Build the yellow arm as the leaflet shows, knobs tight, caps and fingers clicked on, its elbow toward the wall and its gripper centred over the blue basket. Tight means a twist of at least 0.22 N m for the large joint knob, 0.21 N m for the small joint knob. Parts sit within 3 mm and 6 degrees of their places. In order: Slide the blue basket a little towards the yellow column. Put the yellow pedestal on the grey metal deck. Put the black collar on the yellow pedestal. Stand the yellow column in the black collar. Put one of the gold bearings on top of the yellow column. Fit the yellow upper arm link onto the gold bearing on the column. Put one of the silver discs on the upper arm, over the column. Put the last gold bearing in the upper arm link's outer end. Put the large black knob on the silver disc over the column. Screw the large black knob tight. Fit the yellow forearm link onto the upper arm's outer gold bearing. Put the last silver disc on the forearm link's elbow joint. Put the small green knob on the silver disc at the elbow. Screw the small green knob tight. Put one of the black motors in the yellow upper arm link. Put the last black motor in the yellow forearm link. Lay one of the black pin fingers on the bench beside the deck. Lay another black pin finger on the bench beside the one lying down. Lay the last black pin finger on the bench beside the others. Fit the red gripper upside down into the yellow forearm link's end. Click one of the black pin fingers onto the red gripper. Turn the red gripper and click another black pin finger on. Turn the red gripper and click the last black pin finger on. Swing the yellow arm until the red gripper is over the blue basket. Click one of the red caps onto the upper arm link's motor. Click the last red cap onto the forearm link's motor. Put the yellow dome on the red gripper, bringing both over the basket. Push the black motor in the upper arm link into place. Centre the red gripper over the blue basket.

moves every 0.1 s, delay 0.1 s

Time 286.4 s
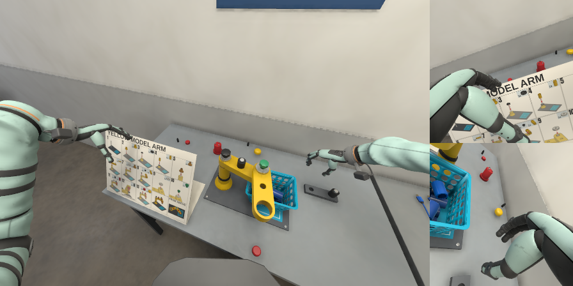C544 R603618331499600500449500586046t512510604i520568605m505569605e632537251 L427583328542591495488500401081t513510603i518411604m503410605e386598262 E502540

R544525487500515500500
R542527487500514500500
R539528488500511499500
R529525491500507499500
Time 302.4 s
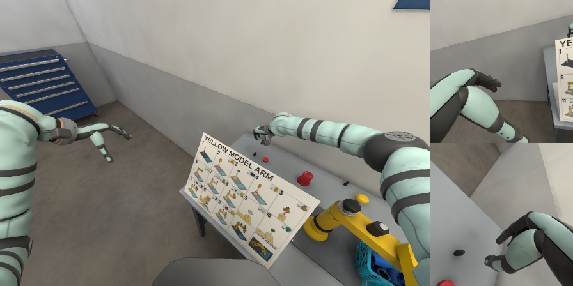C544 R559631384521597512448501585015t513520605i513558606m505537562e594560299 L427583328542591495488500401081t513510603i518411604m503410605e386598261 E502540

R500527499
R501513499
hold
R500499498
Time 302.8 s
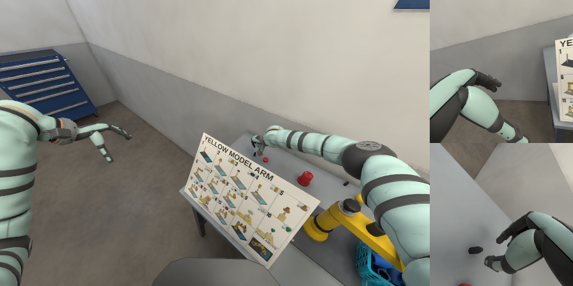C544 R559644385523597512453501588015t513520605i513558606m505537562e589567300 L427583328542591495488500401081t513510603i518411604m503410605e386598261 E502540

hold
R500500499
R500506499
R499513499t500503500i500498500
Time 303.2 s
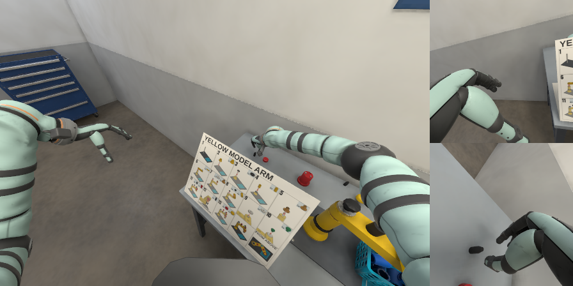C544 R559644385523597512453500588015t513520605i513558606m505537562e589568301 L427583328542591495488500401081t513510603i518411604m503410605e386598262 E502540

R499517499t500505499i500495499m500500499
R499517499501500500500t500502500i500498500m500499500
R500514498m500500501
R500511498m500500501
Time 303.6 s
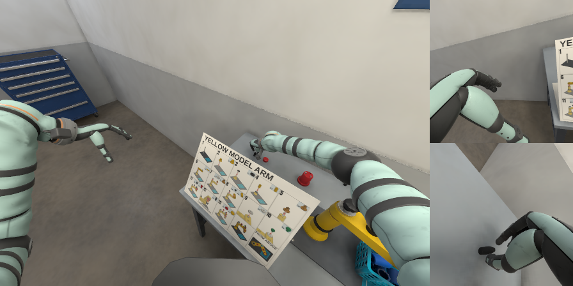C544 R559652385523597512452500588010t513523604i513555605m505536562e586573300 L427583328542591495488500401081t513510603i518411604m503410605e386598261 E502540

R501506498
hold
hold
Rt500503500i500496500
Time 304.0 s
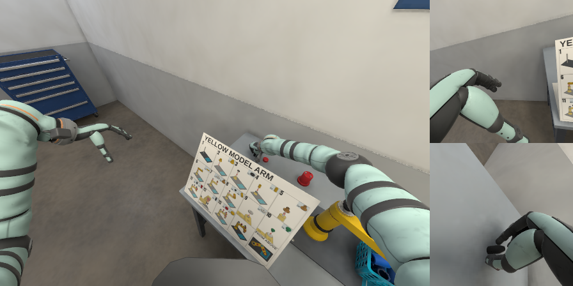C544 R559655385523597513452500588012t513522605i513556606m505536563e584576300 L427583328542591495488500401081t513510603i518411604m503410605e386598261 E502540

Rt500505500i500494500
Rt499505500i500493500
Rt499505500i500493500
Rt500505500i501493500
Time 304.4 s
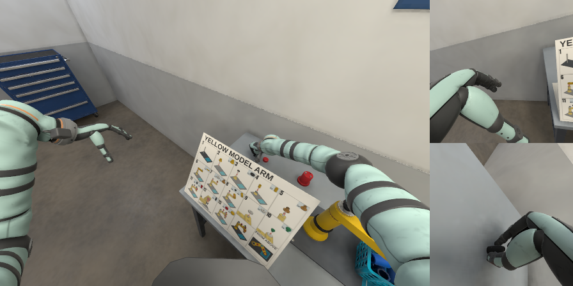C544 R559655385523597513452500588005t513526605i513551606m505536563e584576300 L427583328542591495488500401081t513510603i518411604m503410605e386598261 E502540

Rt501502499i501496498
Rt501506498i501492497m500500498
Rt501507497m500500497
R500496498t500509498i501492498
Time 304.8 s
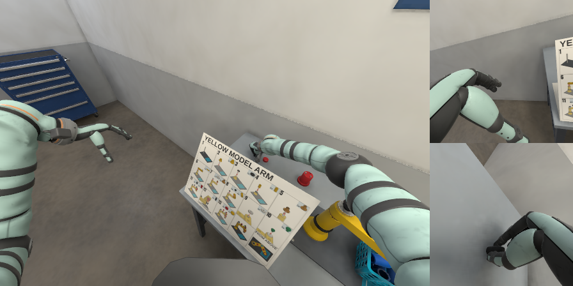C544 R559655385523596513452500588003t513527605i513548606m505536562e584576300 L427583328542591495488500401081t513510603i518411604m503410605e386598262 E502540

R501487498m500500497
R502476496
R507467488500499501500
R512462479499498501500t501507498m500500497e535468491
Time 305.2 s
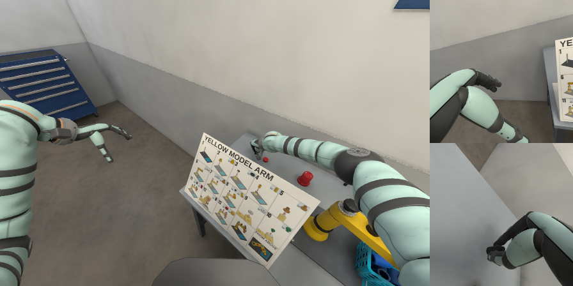C544 R559648384523596513452499588002t512528605i513548606m505537558e587572300 L427583328542591495488500401081t513510603i518411604m503410605e386598261 E502540

R516461473498496502500e537465487
R518461471498495503500
R518460471497494504500m500500498
R518460472497493504500
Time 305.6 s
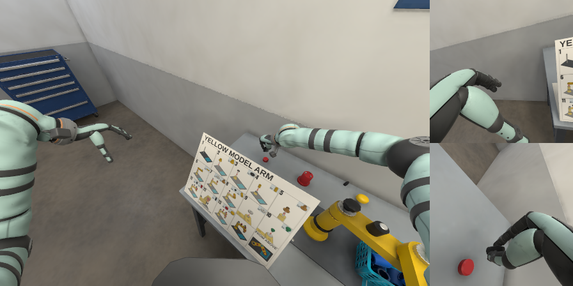C544 R566632373519597513447499585002t513527605i513548606m505537556e604558294 L427582328542591495488500401081t513510603i518411604m503410605e386598262 E502540

R520460472497493503500
R521460474496493503500
R522460476496493504500
R524460477497493504500
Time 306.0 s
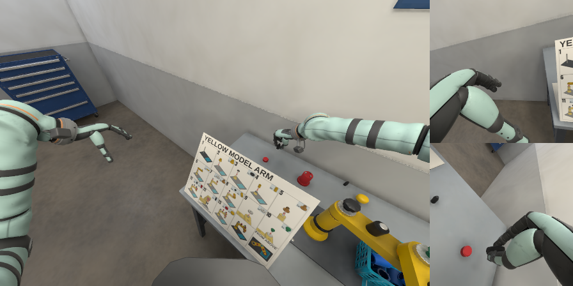C544 R574615362513599511438500579002t513527605i513548606m505537555e617545282 L427582328542591495488500401081t513510603i518411604m503410605e386598262 E502540

R526460479497493503500
R526460480496493503500
R526460480497494503500
R526462481498495503500
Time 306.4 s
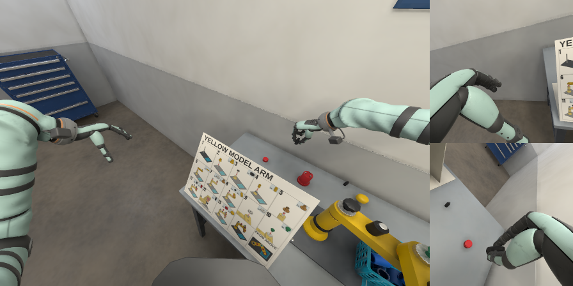C544 R585598353508599508431500572002t513527605i513548606m505537555e625539269 L427582328542591495488500401081t513510603i518411604m503410605e386598262 E502540

R521469484498497502500
R515478489
R508488494499499500500
R502495498
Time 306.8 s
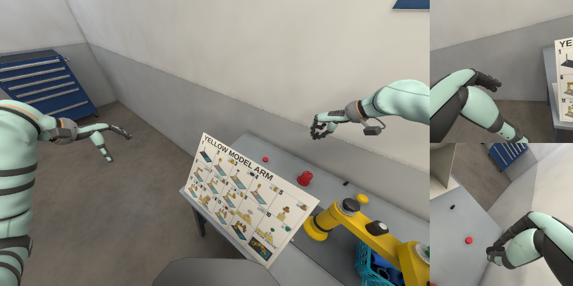C544 R593587347506600507428499570002t513527605i513548606m505537555e629535260 L427582328542591495488500401081t513510603i518411604m503410605e386598262 E502540

hold
hold
hold
hold
R500498498
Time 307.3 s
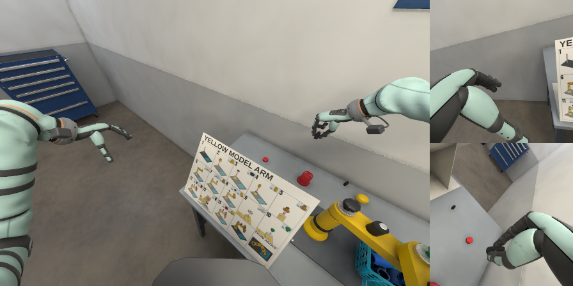C544 R593586347506600506428500569002t513527605i513548606m505537555e629535260 L427582328542591495488500401081t513510603i518411604m503410605e386598262 E502540

R499498498
hold
hold
hold
Re501505501
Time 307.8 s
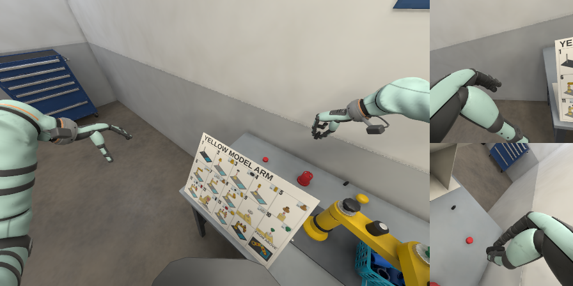C544 R593586347506600506428500569002t513527605i513548606m505537555e629535260 L427582328542591495488500401081t513510603i518411604m503410605e386598262 E502540

Re503513500
Re503518502
Re504523501
Re503525502 Le501500500
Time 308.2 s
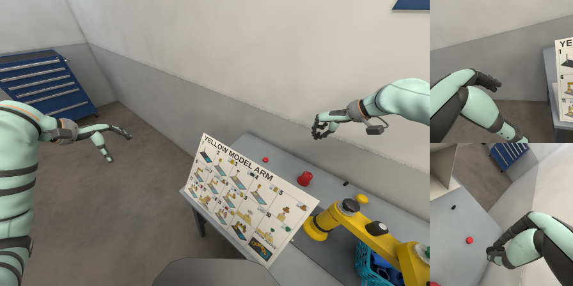C544 R593586347506600506428500569002t513527605i513548606m505537555e630539260 L427583328542591495488500401081t513510603i518411604m503410605e386598262 E502540

Re501526503
Re500528505
Re499532504
Re496533508
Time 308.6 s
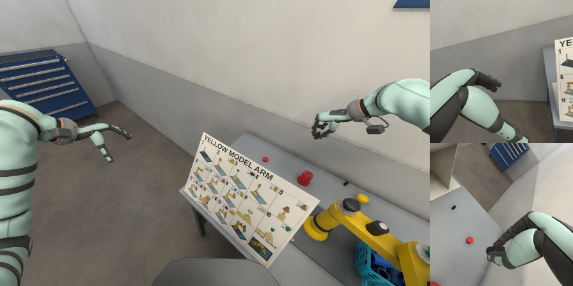C544 R593586347506600506428500569002t513527605i513548606m505537555e631551261 L427582328542591495488500401081t513510603i518411604m503410605e386598262 E502540

Re494535508
Re491537510
Re487537512
Re489527509
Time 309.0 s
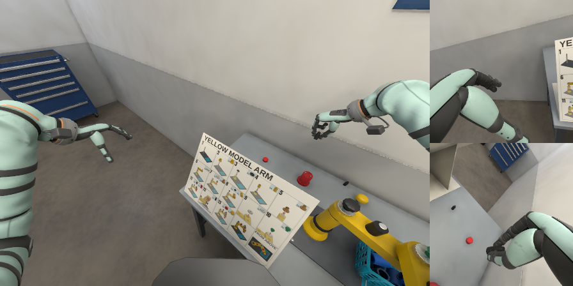C544 R593586347505600506428500569002t513527605i513548606m505537555e628566264 L427582328542591495488500401081t513510603i518411604m503410605e386598262 E502540

R499498499
hold
hold
hold
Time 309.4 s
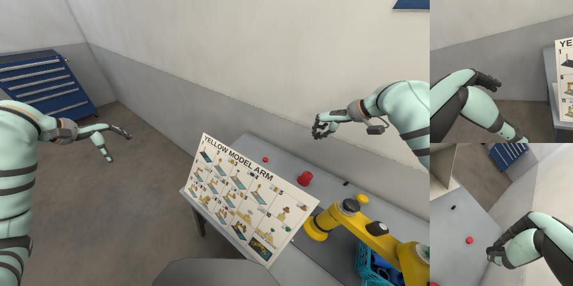C544 R593586346505600506428500569002t513527605i513548606m505537555e626573266 L427583328542591495488500401081t513510603i518411604m503410605e386598262 E502540

R508493487
R517490474500502501500
R524493463498506502500e517493463
R529499457496509504500e517494454
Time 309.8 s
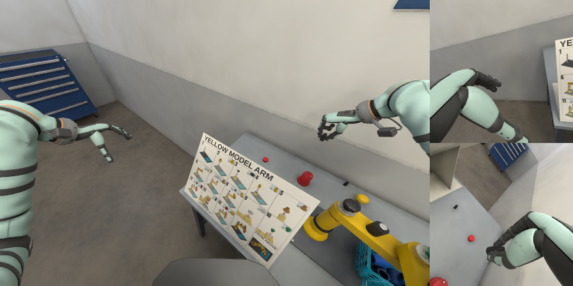C544 R597584341505600506429499570002t513527605i513548606m505537555e629571259 L427583328542591495488500401081t513510603i518411604m503410605e386598261 E502540

R530504454495511506500e514496451
R529506455494513506500e510498450
R529508455494514507500e506501450
R528508454494515508500e501508451
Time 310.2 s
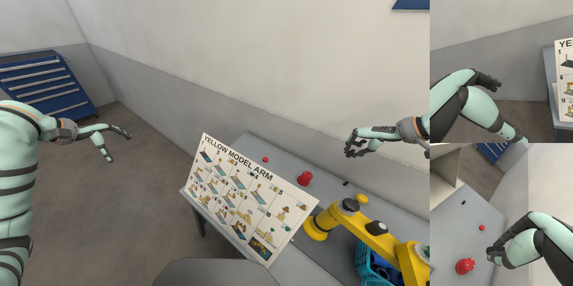C544 R609586322498600500442499581002t513527605i513548606m505537555e635570238 L427583328542591495488500401081t513510603i518411604m503410605e386598262 E502540

R526508454494516508500e497512454
R525508455495516508500e493514455
R523509456495516509500e491512457
R521508456495516509500e488512457
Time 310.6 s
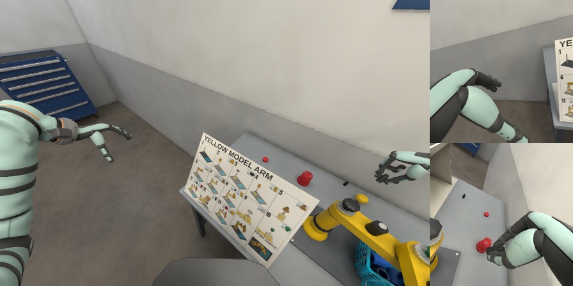C544 R620590305487599496460499592002t513527605i513548606m505537555e634576217 L427583328542591495488500401081t513510603i518411604m503410605e386598262 E502540

R519508456496516509500
R518507457497516509500
R517507457498517509500
R516507456499517509500
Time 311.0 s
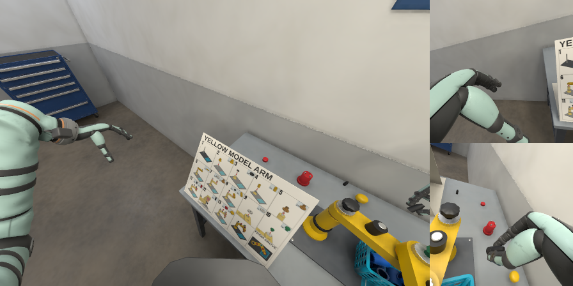C544 R628594286472596496483499599002t513527605i513548606m505537555e627581199 L427583328542591495488500401081t513510603i518411604m503410605e386598262 E502540

R515507456499516509500
R514507456500516510500e474509468
R513508456501516510500e472510470
R512508456501516509500e471507471
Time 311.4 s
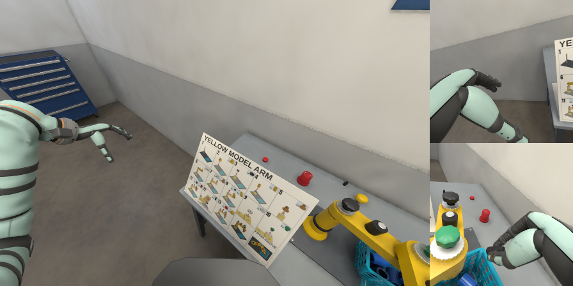C544 R636598265457590506512499599002t513527605i513548606m505537555e616585183 L427583329542591495488500401081t513510603i518411604m503410605e386598263 E502540

R511508455501516509500e470505473
R509508455502516510500e469505476
R508508454503516509500
R508509453504516508500
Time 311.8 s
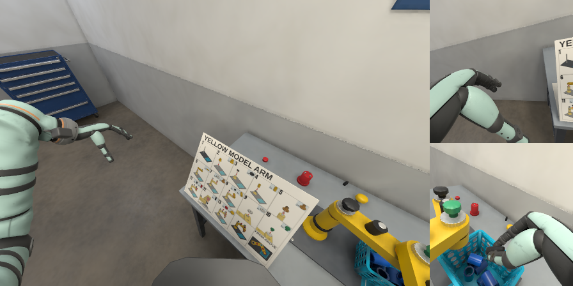C544 R640601249449584519533499594002t513527605i513548606m505537555e603588171 L427582328542591495488500401081t513510603i518411604m503410605e386598263 E502540

R507511452504516508500
R507514452504516508500
R506520454505516508500e473511494
R505528457506515507500
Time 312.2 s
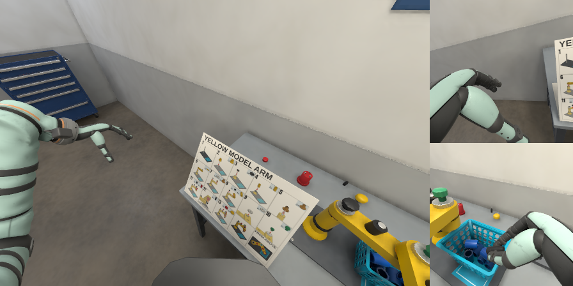C544 R643606228445575538556499583002t513527605i513548606m505537555e589590164 L427583329542591495488500401081t513510603i518411604m503410605e386598263 E502540

R505537464506515506500
R504544471505514506500
R502549481505513505500
R501551489504512504500
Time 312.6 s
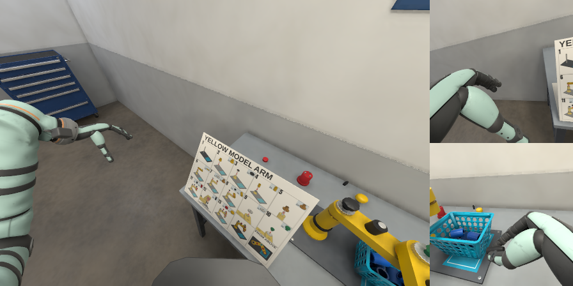C544 R646620211449564557574499567002t513527605i513548606m505537555e579598165 L427582329542591495488500401081t513510603i518411604m503410605e386598263 E502540

R500548495503508503500e496523520
R500542499501504501500e501519519
R500535501500502500500
R500526502
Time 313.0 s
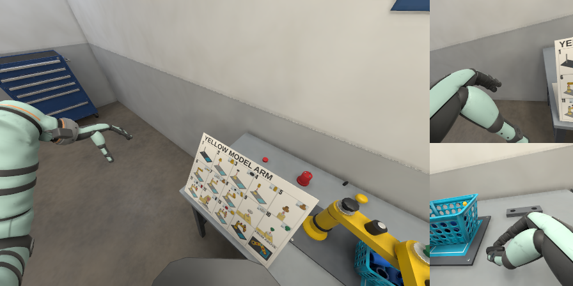C544 R646644206455557569584499555002t513527605i513548606m505537555e577607173 L427583329542591495488500401081t513510603i518411604m503410605e386598263 E502540

R500513501
hold
R500499500499500500500
hold
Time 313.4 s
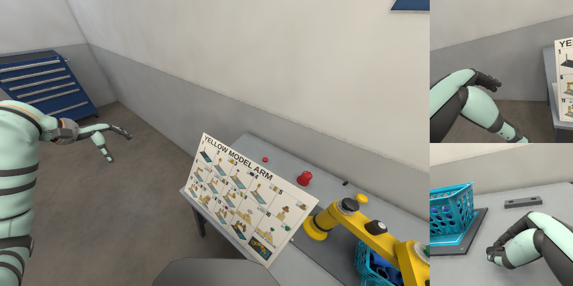C544 R646651207456557569584499554002t513527605i513548606m505537555e578610176 L427583329542591495488500401081t513510603i518411604m503410605e386598263 E502540

hold
hold
R501499501
hold
hold
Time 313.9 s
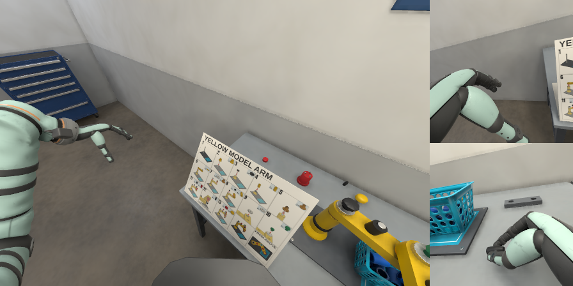C544 R646651207456557569584500554002t513527605i513548606m505537555e578610176 L427583329542591495488500401081t513510603i518411604m503410605e386598263 E502540

hold
R500506501
R500513502500499501500
R501512502
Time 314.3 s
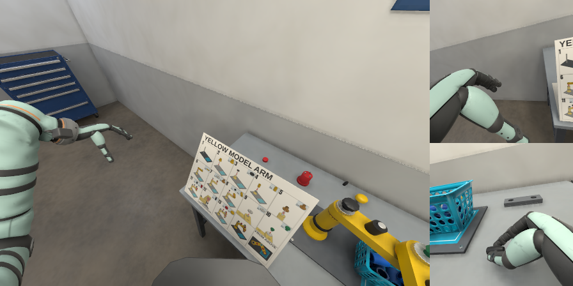C544 R646653207455557569584500554002t513527605i513548606m505537555e579610177 L427583329542591495488500401081t513510603i518411604m503410605e386598263 E502540

R501507501t501506499i501494498
R500503500t500502499i500498499
Rt500499500i500501500
R500498500t500499500i500501500
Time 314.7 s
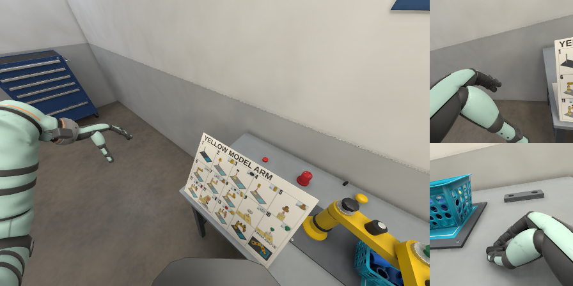C544 R646657207455557568583500555003t513527605i513549606m505537555e581611178 L427583329542591495488500401081t513510603i518411604m503410605e386598263 E502540

Rt500498500i500502500
Rt500498500i500502500
Rt500495500i499507500m500500501
Rt500494500i499509500m500499503
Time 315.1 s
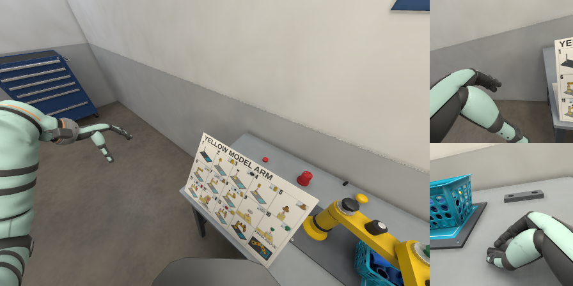C544 R647656207455557568583500555007t513524605i513551606m505537555e581611178 L427583329542591495488500401081t513510603i518411604m503410605e386598263 E502540

Rt500497499i499506499m500498504
Ri500503499m500500505
Rt500501500
Rm500501503
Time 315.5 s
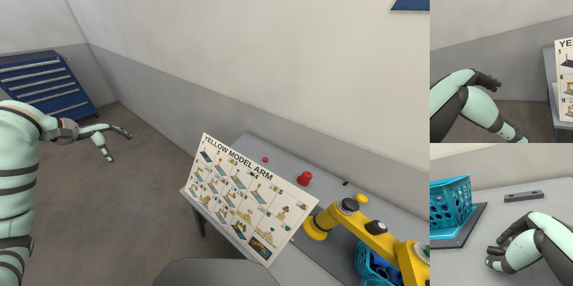C544 R647656207455557568583500555014t513521604i513558605m505536559e581611178 L427583329542591495488500401081t513510603i518411604m503410605e386598263 E502540

Ri500499500
Ri500499500
Rm500500501
hold
R500497499t500498500i500501500
R502488497
R503478495t500499500
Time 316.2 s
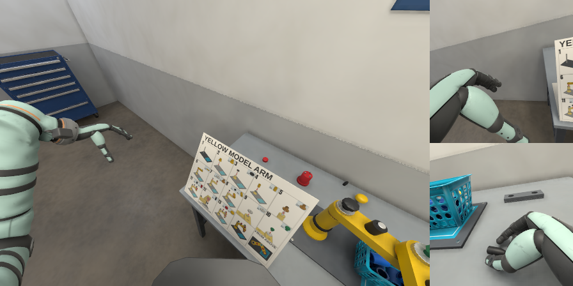C544 R647656207455557568583500555013t513521605i513558605m505536562e581611178 L427583329542591495488500401081t513510603i518411604m503410605e386598263 E502540

R503469496
R502462498500499500500
R500454503499496499500e496486485
R499448508497493498500e500483484
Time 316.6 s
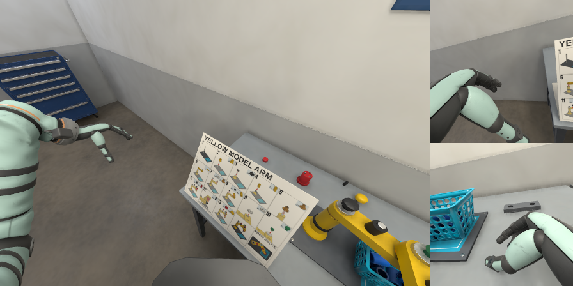C544 R648643206454558568583501555015t512520605i513559605m505536562e579606173 L427583329542591495488500401081t513510603i518411604m503410605e386598263 E502540

R498448516496490497500
R497451524496487496500
R496456533496486495500
R494463540495485495500
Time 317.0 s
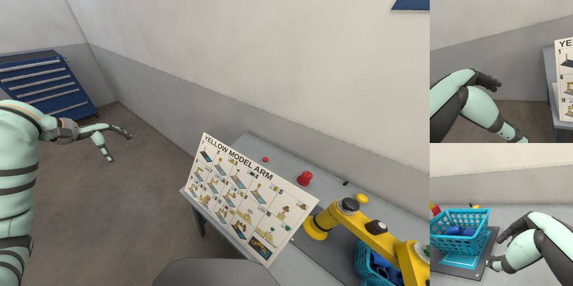C544 R647624210449563559576501565015t512520605i513559605m505536562e581597166 L427582329542591495488500401081t513510603i518411604m503410605e386598263 E502540

R492470545495484494500e523490503
R491476548496484493500e526495509
R491481549496484493500e529495512
R489484549496483493500e531495515
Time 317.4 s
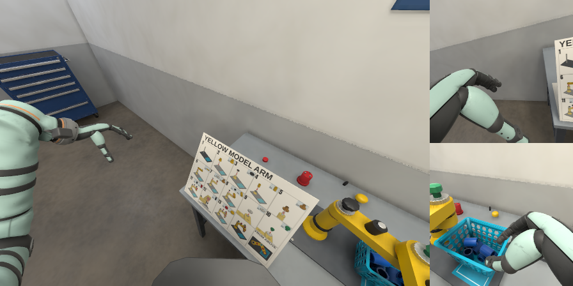C544 R643609230444573538557501582015t512520605i513559605m505536562e591592166 L427583329542591495488500401081t513510603i518411604m503410605e386598263 E502540

R488485547497484493500
R487486545498484492500
R486486544498484492500
R484486543498484492500e530493525
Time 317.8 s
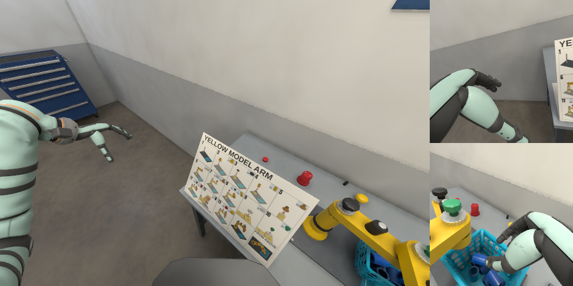C544 R638603251445582519534501594015t512520605i513559605m505536562e604589173 L427582328542591495488500401081t513510603i518411604m503410605e386598263 E502540

R482486542499484491500e528495528
R481486540500484491500e527492529
R480486539500484492500e526490530
R478485538500484492500e525490533
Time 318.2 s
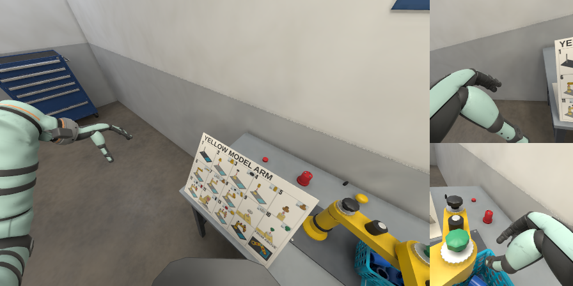C544 R631597269454589504509501600015t512520605i513559605m505536562e618585185 L427583328542591495488500401081t513510603i518411604m503410605e386598263 E502540

R477486537501484491500
R476486536502484491500
R474485535502484492500
R472485534503484492500
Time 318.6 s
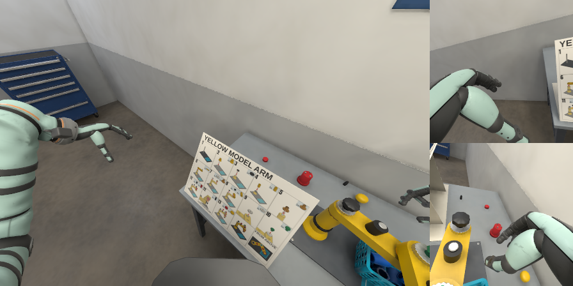C544 R621592286467594493484501599015t512520605i513559605m505536562e628579200 L427582328542591495488500401081t513510603i518411604m503410605e386598262 E502540

R469485534504484492500
R467485533504484492500
R466485532504484493500e508482542
R464485532505484493500e505481544
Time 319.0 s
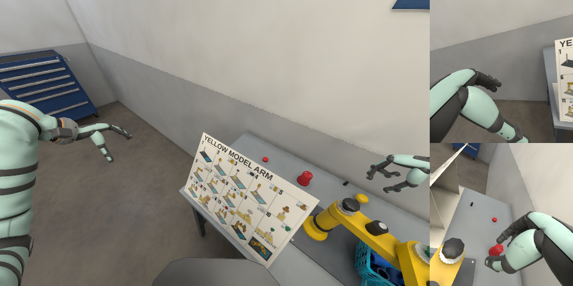C544 R608586301481598490460502592015t512520605i513559605m505536562e635570218 L427582328542591495488500401081t513510603i518411604m503410605e386598262 E502540

R461484532506484493500e503475543
R459485531506484494500
R458484529507485495500
R457484528507486496500e491497549
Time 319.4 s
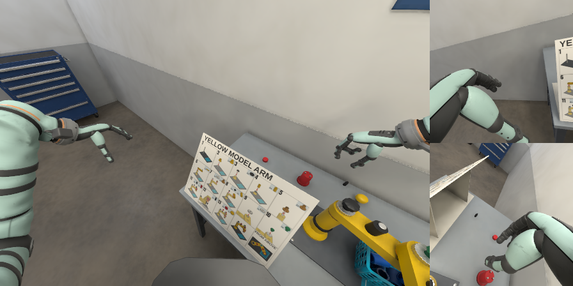C544 R592581315495600493439502579015t512520605i513559605m505536562e636558237 L427583328542591495488500401081t513510603i518411604m503410605e386598262 E502540

R456484527506486496500e486508555
R455485527506487497500
R456487526505490498500
R458487524504493498500
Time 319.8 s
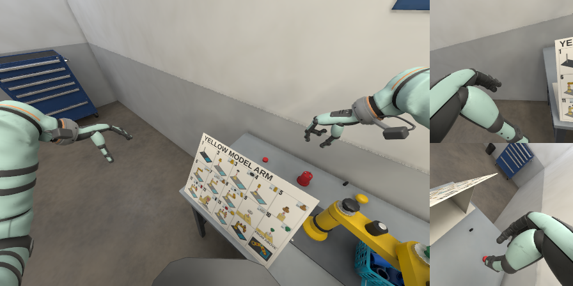C544 R574575328503600501424502565015t512520605i513559605m505536562e631558260 L427583328542591495488500401081t513510603i518411604m503410605e386598262 E502540

R466490518503496499500
R475493512
R486496506
hold
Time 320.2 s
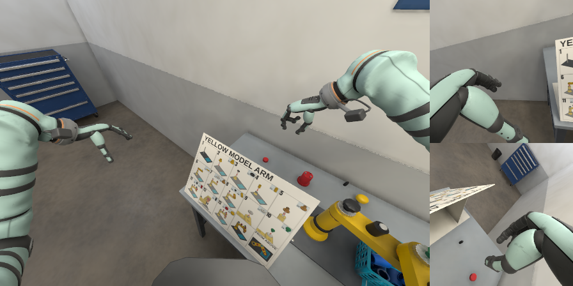C544 R559571337505600504420502560015t512520605i513559605m505536562e622558275 L427583328542591495488500401081t513510603i518411604m503410605e386598262 E502540

R500498499501500501500
hold
hold
R500499499
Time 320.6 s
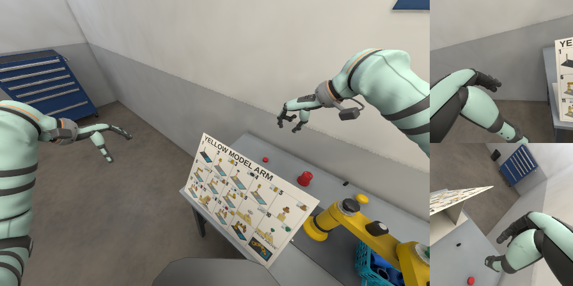C544 R558571338505600505420501560015t512520605i513559605m505536562e622559277 L427583328542591495488500401081t513510603i518411604m503410605e386598262 E502540

Re502495498
Re506478493
Re508468489
Re505466490
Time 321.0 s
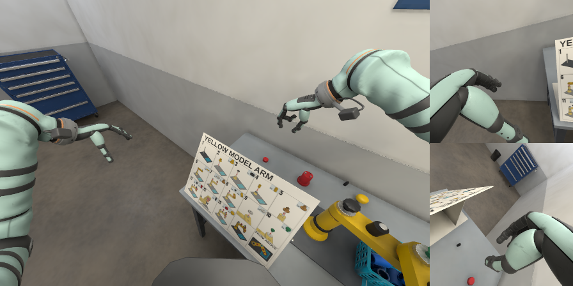C544 R558571337504600505420501560015t512520605i513559605m505536562e623554275 L427583328542591495488500401081t513510603i518411604m503410605e386598262 E502540

Re503467491
Re500469491
Re499471492
Re497474494
